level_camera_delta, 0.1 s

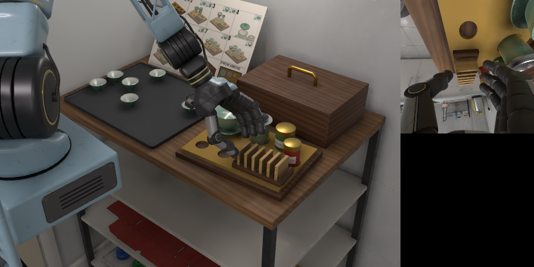R 83 733 1064, 53 81 -25, 60 -15 79, 64, tips 0 -45 176, 30 42 178, 0 43 178, -30 42 178. Base. Camera 838, -2 56 83, 100 3 0

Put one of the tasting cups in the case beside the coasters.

R500497500500500500501t500499500i500500500m500500500r500500500
